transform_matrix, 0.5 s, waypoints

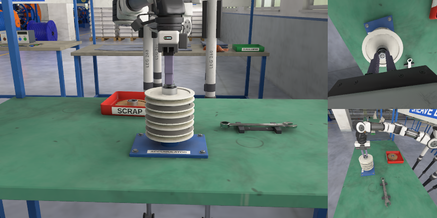R 872 44 190, 0 0 -100, -100 -7 0, 18. Base. Camera 1656 139 358, -94 -13 -30, -14 99 -1
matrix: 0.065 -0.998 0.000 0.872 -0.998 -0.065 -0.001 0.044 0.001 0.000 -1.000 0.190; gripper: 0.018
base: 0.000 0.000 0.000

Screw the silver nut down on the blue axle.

matrix: -0.907 -0.422 -0.001 0.872 -0.422 0.907 -0.001 0.044 0.002 -0.001 -1.000 0.190; gripper: 0.000
